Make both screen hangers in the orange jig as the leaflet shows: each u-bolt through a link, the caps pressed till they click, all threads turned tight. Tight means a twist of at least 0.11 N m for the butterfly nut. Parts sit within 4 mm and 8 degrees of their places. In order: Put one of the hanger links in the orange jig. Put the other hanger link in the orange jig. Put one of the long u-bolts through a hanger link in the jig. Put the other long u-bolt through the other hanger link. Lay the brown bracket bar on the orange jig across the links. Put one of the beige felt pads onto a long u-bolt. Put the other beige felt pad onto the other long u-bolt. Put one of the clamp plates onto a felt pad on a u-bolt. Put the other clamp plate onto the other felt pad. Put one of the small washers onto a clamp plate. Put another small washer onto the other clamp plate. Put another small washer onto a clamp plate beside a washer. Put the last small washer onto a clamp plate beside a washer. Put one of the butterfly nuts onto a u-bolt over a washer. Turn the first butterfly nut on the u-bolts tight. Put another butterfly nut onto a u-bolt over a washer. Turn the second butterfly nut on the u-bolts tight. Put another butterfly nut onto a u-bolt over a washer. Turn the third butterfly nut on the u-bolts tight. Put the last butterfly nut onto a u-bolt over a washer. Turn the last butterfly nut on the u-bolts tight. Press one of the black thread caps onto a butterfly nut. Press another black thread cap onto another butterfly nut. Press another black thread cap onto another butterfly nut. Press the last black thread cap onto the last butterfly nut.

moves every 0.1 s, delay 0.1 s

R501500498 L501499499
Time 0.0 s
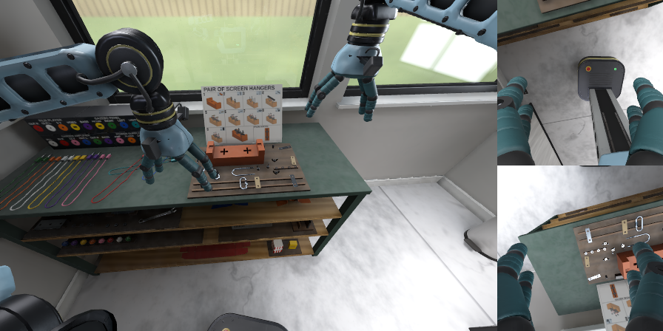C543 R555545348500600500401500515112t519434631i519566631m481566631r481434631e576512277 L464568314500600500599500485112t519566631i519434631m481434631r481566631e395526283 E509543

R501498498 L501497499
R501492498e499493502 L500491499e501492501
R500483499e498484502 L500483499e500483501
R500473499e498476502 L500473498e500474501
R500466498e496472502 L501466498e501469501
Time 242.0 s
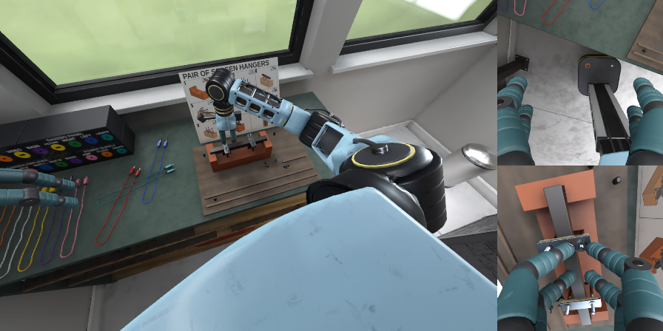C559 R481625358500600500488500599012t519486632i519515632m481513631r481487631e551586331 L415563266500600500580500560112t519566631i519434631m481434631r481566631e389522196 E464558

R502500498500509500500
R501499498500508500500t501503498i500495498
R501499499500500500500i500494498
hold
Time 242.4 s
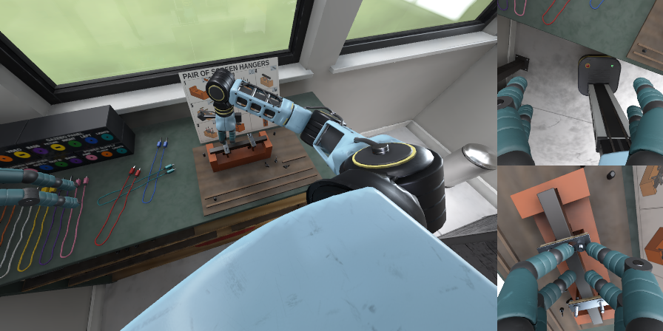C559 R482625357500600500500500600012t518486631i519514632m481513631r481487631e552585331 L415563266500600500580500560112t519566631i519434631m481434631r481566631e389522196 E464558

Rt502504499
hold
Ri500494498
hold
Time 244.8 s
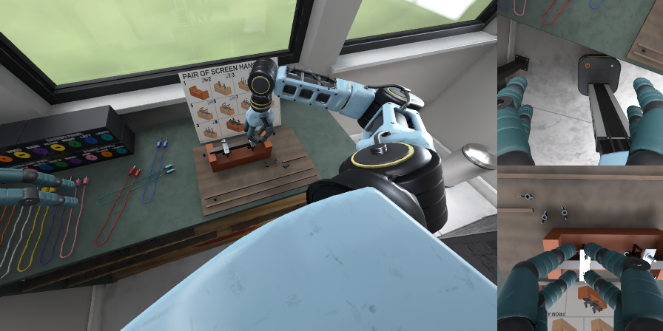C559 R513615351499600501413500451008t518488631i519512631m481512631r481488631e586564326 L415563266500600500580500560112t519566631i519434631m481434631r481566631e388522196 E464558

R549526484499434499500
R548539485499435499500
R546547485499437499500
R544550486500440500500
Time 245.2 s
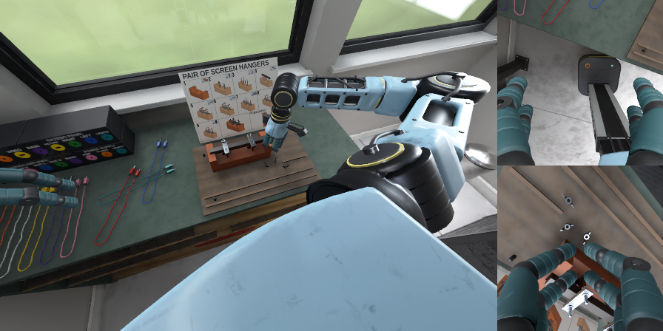C559 R528625347500600500464500407008t518488631i519512631m481512631r481488631e597552319 L415563266500600500580500560112t519566631i519434631m481434631r481566631e388522196 E464558

R539545487500447500500
R531536489500458500500
R521524493501471500500
R512513496
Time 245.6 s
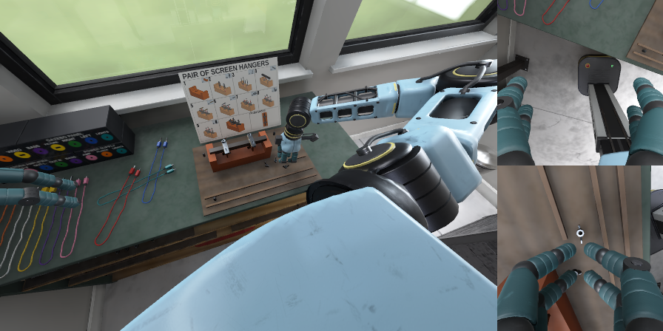C559 R538638343500600500513500401008t518488631i519512631m481512631r481488631e599546315 L415563266500600500580500560112t519566631i519434631m481434631r481566631e388522196 E464558

hold
hold
hold
hold
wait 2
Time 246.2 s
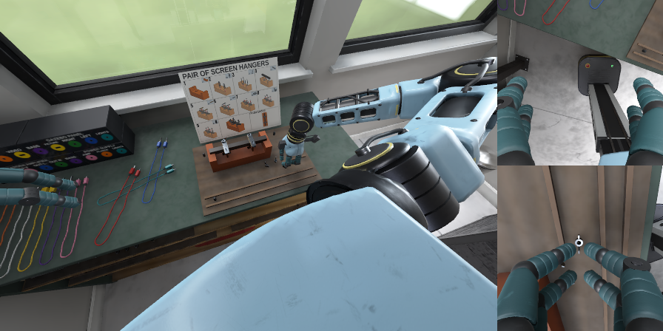C559 R540640343500600500519500402008t518488631i519512631m481512631r481488631e599545315 L415563266500600500580500559112t519566631i519434631m481434631r481566631e388522196 E464558

R499499498
hold
hold
R499500499
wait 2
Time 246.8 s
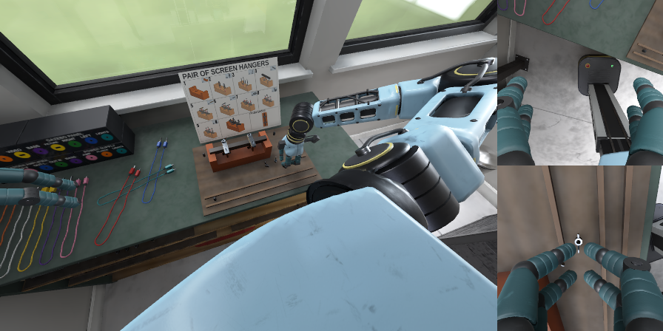C559 R539640343500600500519500402008t518488631i519512631m481512631r481488631e599545315 L415563266500600500580500560112t519566631i519434631m481434631r481566631e388522196 E464558

hold
R500508499
R500517500
R501525500
R501527500500501500500
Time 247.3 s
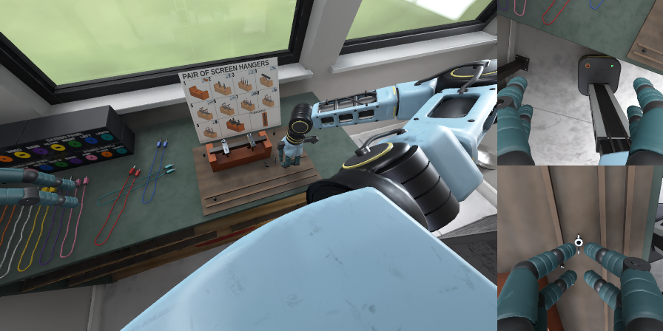C559 R539642343500600500519500402008t518488631i519512631m481512631r481488631e599547316 L415563266500600500580500560112t519566631i519434631m481434631r481566631e388522196 E464558

R500524500
R500518499
hold
hold
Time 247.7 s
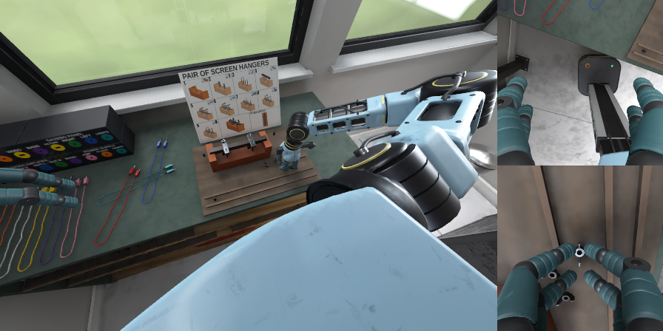C559 R539650343500600500519500402008t518488631i519512631m481512631r481488631e598553317 L415563266500600500580500560112t519566631i519434631m481434631r481566631e388522196 E464558

R500501499
hold
Rt500504500i500495500m500496500r500505500
hold
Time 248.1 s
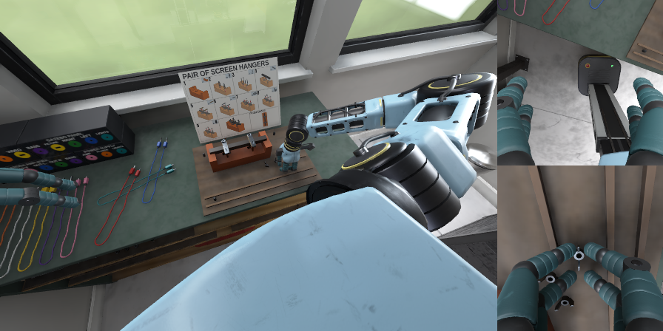C559 R539651343500600500519500402007t518489631i519512631m481512631r481489631e598553317 L415563266500600500580500560112t519566631i519434631m481434631r481566631e388522196 E464558

Rt500504500m500496500r500505500
Rt500504500i500495500m500495500r500505500
Rt500499500i500499500
Rt500503499i500495498m500496498r500505498
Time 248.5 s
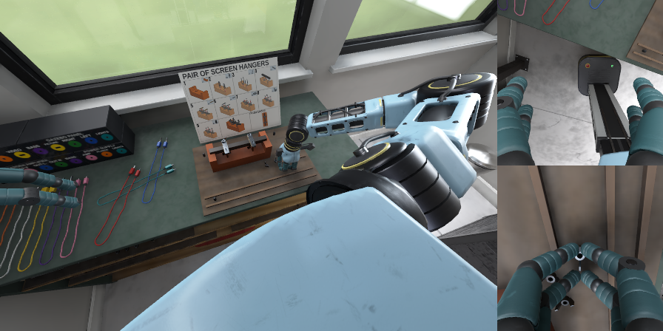C559 R539651343500600500519500402000t518492631i519508632m481507631r481493632e598553317 L415563266500600500580500560112t519566631i519434631m481434631r481566631e388522196 E464558

Rt500507497i500488494m500489495r500511494
Rt500512494i500482490m500483490r500518489
Rt500512494i500482490m500483490
Rt500512494i500481490m500482490r500518490
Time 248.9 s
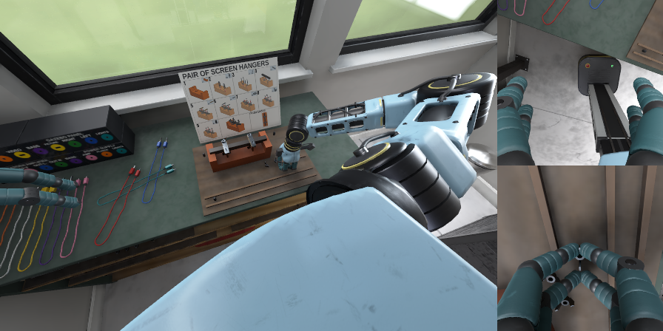C559 R539651343500600500519500402000t518493630i519506631m481506630r481495630e598553317 L415563266500600500580500560112t519566631i519434631m481434631r481566631e388522196 E464558

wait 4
R500493499
R499484499500499500500
R495469502500496500500
R489456504500493499500
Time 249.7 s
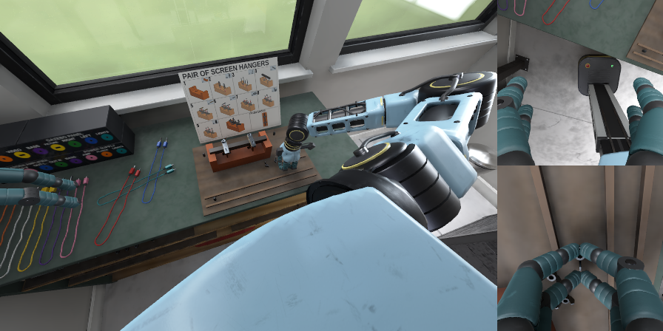C559 R539648343500600500519500402000t518493630i519506631m481506630r481495630e598551317 L415563266500600500580500560112t519566631i519434631m481434631r481566631e388522196 E464558

R481443507500488499500
R475435510500484499500
R469432512500481500500
R464434515500478500500
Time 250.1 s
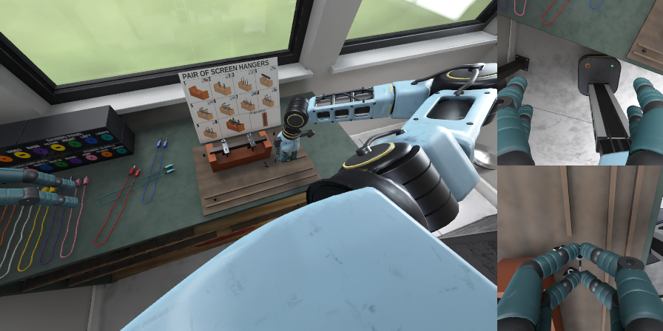C559 R533631346500600501531500405000t518493630i519506631m481506630r481495630e598548317 L415563266500600500580500560112t519566631i519434631m481434631r481566631e388522196 E464558

R453447519500471500500e473539525
R443464523501465499500
R435480527501460499500
R432490527501459498500
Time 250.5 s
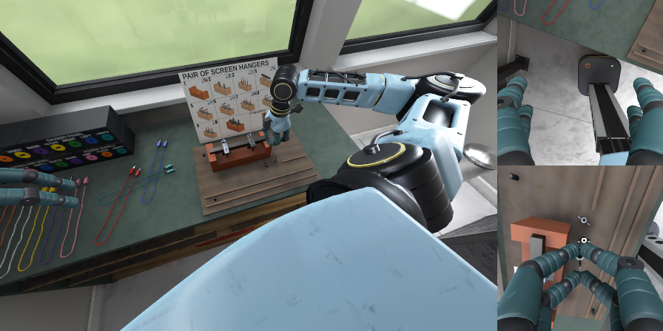C559 R519616352500600501558500419000t518493630i519506631m481506630r481495630e588562326 L415563266500600500580500560112t519566631i519434631m481434631r481566631e388522196 E464558

R440496523501464499500
R452498517501472499500
R470499510502482500500
hold
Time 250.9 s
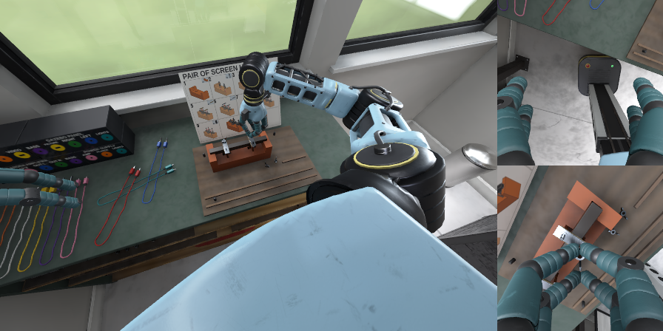C559 R502615359502600501583499445000t518493630i519506631m481506630r481495630e571571332 L415563266500600500580500559112t519566631i519434631m481434631r481566631e389522195 E464558

hold
hold
hold
hold
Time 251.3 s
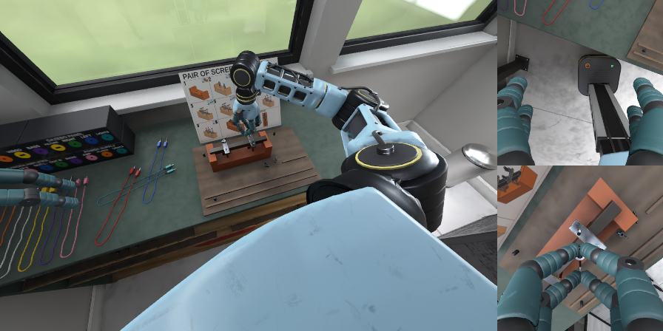C559 R499615361501600503586500450000t518493630i519506631m481506630r481495630e569572333 L415563266500600500580500560112t519566631i519434631m481434631r481566631e388522196 E464558

hold
R502505503
R504510506499500500500
R506514508
R506516508498500500500
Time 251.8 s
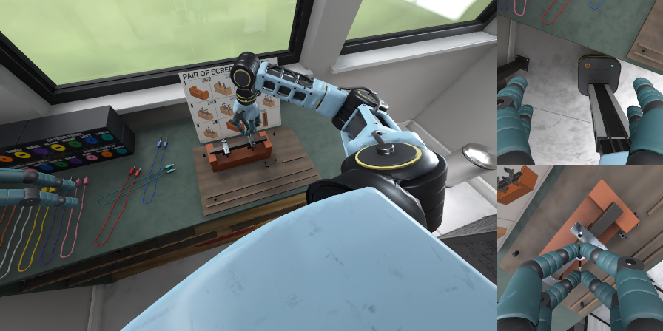C559 R500616362501600502586500450000t518493630i519506631m481506630r481495630e570572333 L415563266500600500580500560112t519566631i519434631m481434631r481566631e389522196 E464558

R505514505
R503512503
R501509500
R501507500
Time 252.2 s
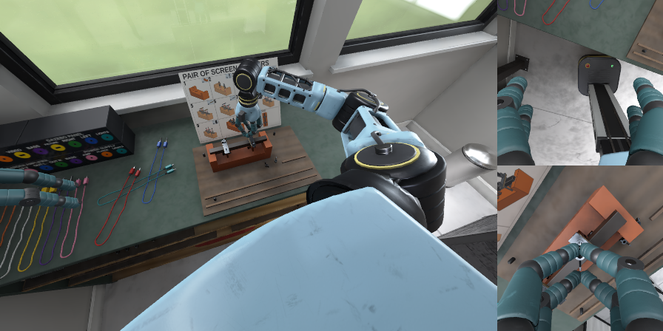C559 R501621364501600500586499450000t518493630i519506631m481506630r481495630e570573332 L415563266500600500580500560112t519566631i519434631m481434631r481566631e389522196 E464558

R500504499
hold
hold
R500497499
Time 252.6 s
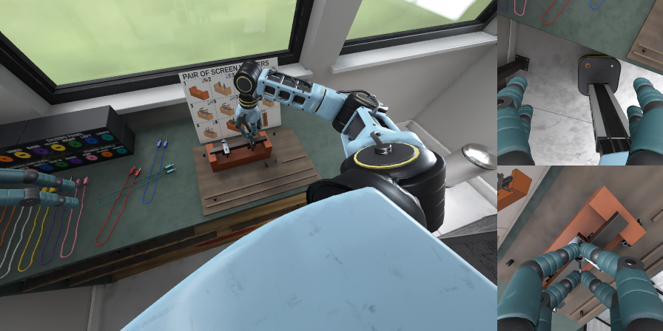C559 R501622364501600501586499449000t518494630i519506631m481506630r481495630e570573332 L415563266500600500580500560112t519566631i519434631m481434631r481566631e388522196 E464558

R500493498
R498488495
R496484492
R494481487
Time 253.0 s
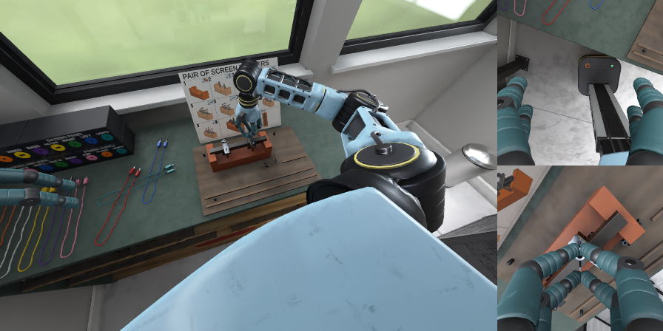C559 R501620363501600501586499450000t518493630i519506631m481506630r481495630e570573332 L415563266500600500580500560112t519566631i519434631m481434631r481566631e389522196 E464558

R493481485
R494486488
hold
hold
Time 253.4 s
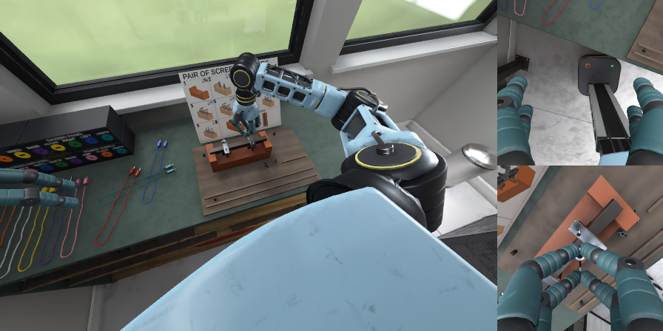C559 R499615360501600501586500450000t518493630i519506631m481506630r481495630e569572333 L415563266500600500580500559112t519566631i519434631m481434631r481566631e389522196 E464558

R500498498
hold
hold
R503504503500500499500
R505510508501500498500
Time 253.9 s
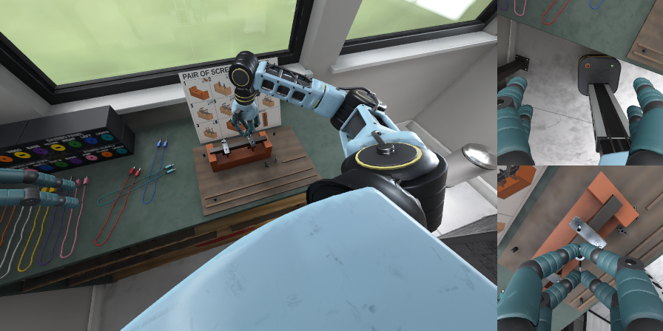C559 R498615359501600501586499450000t518493630i519506631m481506630r481495630e569572333 L415563266500600500580500559112t519566631i519434631m481434631r481566631e389522196 E464558

R507515511
R507517511501500497500
R505515508
R503512504
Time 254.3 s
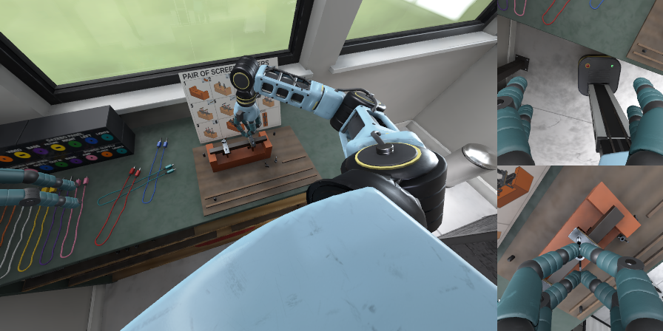C559 R500620363504600501586497449000t518493630i519506631m481506630r481495630e568573333 L415563266500600500580500560112t519566631i519434631m481434631r481566631e389522196 E464558

R502509502
R501507500
hold
hold
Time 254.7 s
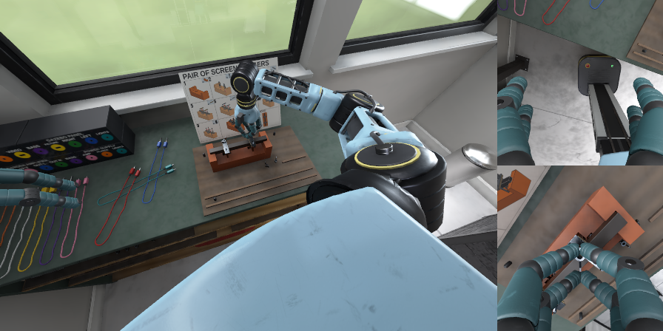C559 R501622364505600502586497449000t518494630i519506631m481506630r481495630e568574333 L415563266500600500580500560112t519566631i519434631m481434631r481566631e389522196 E464558

hold
R500498498
R500494498
R498489496
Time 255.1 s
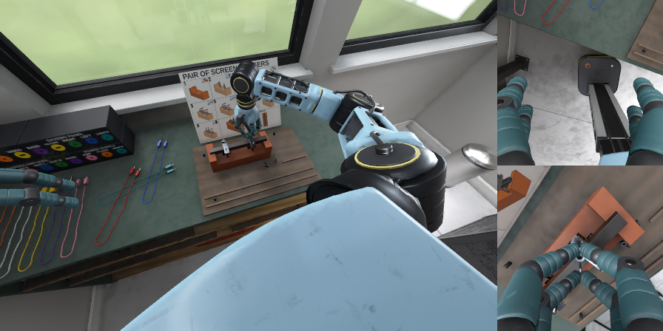C559 R501622364505600502586497449000t518493630i519506631m481506630r481495630e568574333 L415563266500600500580500560112t519566631i519434631m481434631r481566631e389522196 E464558

R497485493
R495481489
R494481487e497493504
R495486490e498492504
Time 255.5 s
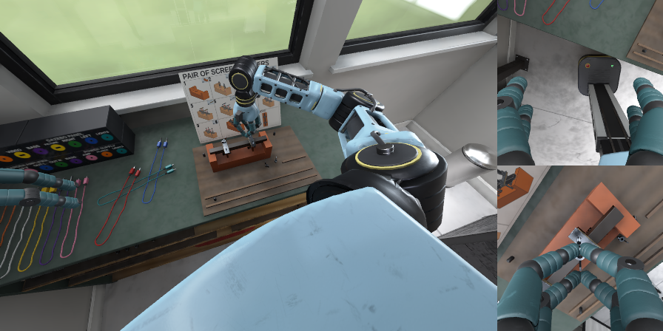C559 R499617361504600502586497449000t518493630i519506631m481506630r481495630e568573333 L415563266500600500580500559112t519566631i519434631m481434631r481566631e389522196 E464558

hold
R499496497
hold
hold
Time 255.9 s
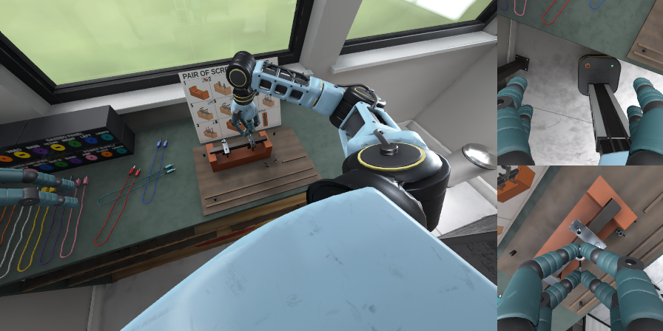C559 R498614360505600502586497449000t518493630i519506631m481506630r481495630e568571334 L415563266500600500580500560112t519566631i519434631m481434631r481566631e389522196 E464558

hold
R503505503
R505510507500500501500
R507515510
R508516510501500501500
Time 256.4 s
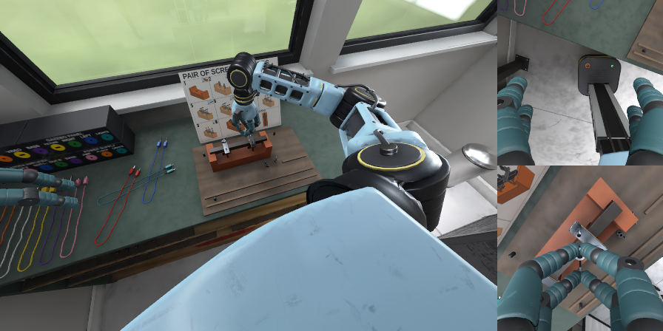C559 R500617362504600501586497449000t518493630i519506631m481506630r481495630e568571334 L415563266500600500580500559112t519566631i519434631m481434631r481566631e389522196 E464558

R506514507
R504511503501500501500
R501509500
R501507499
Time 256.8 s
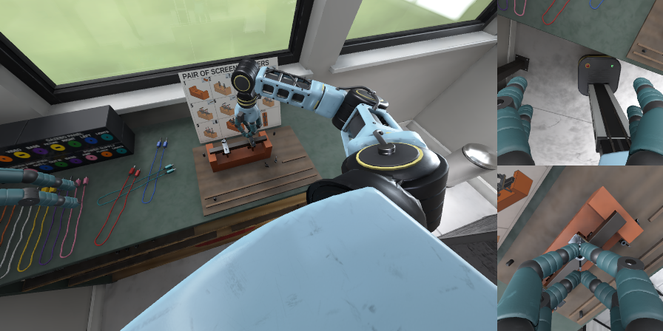C559 R501621363503600502586498450000t518493630i519506631m481506630r481495630e570572333 L415563266500600500580500560112t519566631i519434631m481434631r481566631e389522196 E464558

hold
hold
R500502499
hold
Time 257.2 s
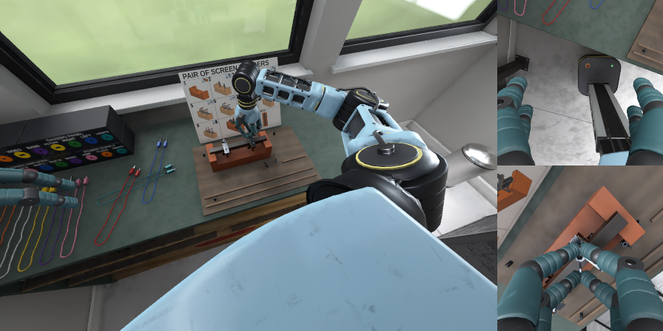C559 R501622364503600502586499449000t518494630i519506631m481506630r481495630e570572333 L415563266500600500580500560112t519566631i519434631m481434631r481566631e388522196 E464558

hold
R500497499
R500493498
R498488495
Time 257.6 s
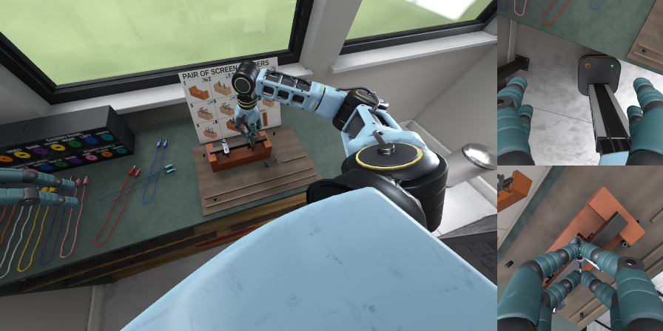C559 R501621364503600502586498449000t518494630i519506631m481506630r481495630e570572333 L415563266500600500580500560112t519566631i519434631m481434631r481566631e389522196 E464558

R496484492
R494481487
R492482485
R494487488
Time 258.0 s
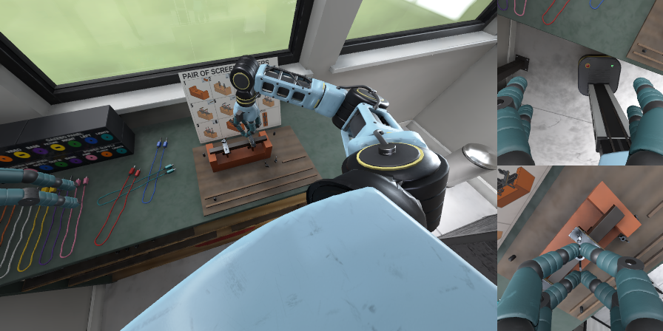C559 R499617361503600502586499449000t518494630i519506631m481506630r481495630e569571333 L415563266500600500580500559112t519566631i519434631m481434631r481566631e389522196 E464558

R496492492
hold
hold
hold
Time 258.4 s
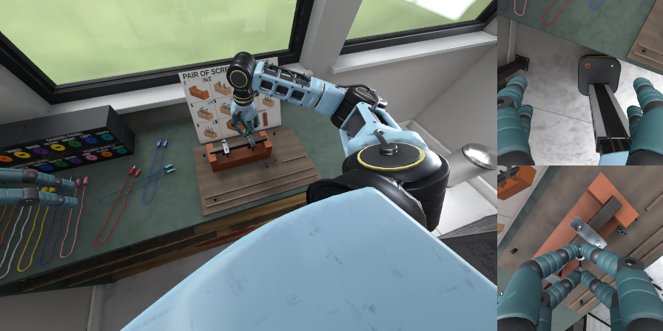C559 R498614359503600502586499449000t518494630i519506631m481506630r481495630e568571334 L415563266500600500580500560112t519566631i519434631m481434631r481566631e389522196 E464558

R504504504
R506509508
R508514512
R508516512
R507515509
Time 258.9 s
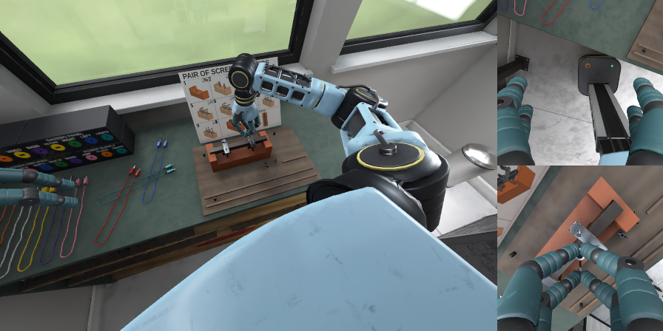C559 R499617361503600502586498449000t518494630i519506631m481506630r481495630e569571334 L415563266500600500580500559112t519566631i519434631m481434631r481566631e389522196 E464558

R504512505
R502509501
R501507500
hold
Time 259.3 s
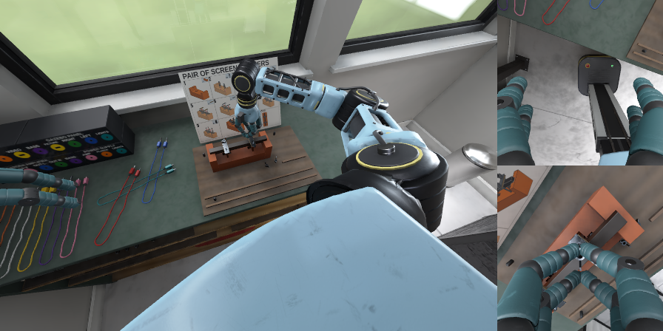C559 R501621363503600502586498449000t518494630i519506631m481506630r481495630e570572333 L415563266500600500580500560112t519566631i519434631m481434631r481566631e389522196 E464558

hold
hold
R500498499
R500494498
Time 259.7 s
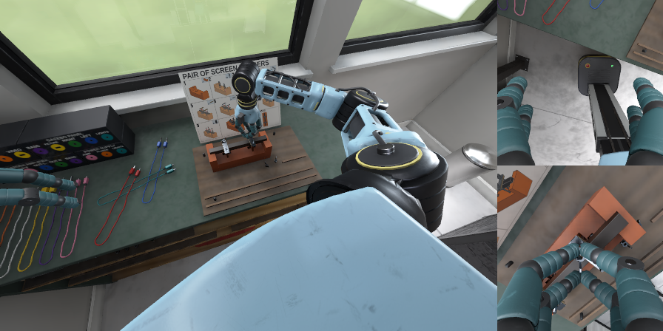C559 R501622364503600502586499449000t518494630i519506631m481506630r481495630e570572333 L415563266500600500580500560112t519566631i519434631m481434631r481566631e388522196 E464558

R499489496
R497484493
R495481490
R494481487
